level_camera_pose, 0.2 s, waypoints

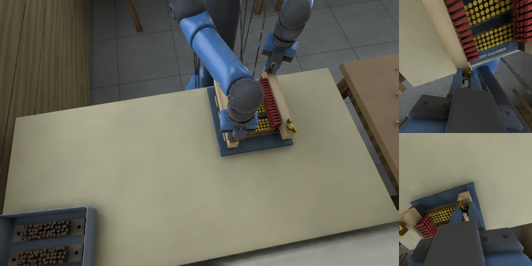R 96 664 273, 0 100 0, -100 0 -4, 17. L 240 664 522, 0 100 0, -93 0 37, 17. Base. Camera 789, -1 92 39, 100 1 0
R524666318500600500400500496017 L560666381500600500407500537017 B500500500

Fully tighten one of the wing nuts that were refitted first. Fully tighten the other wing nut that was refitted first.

R524666318500600500400500500000 L560666380500600500429500570001
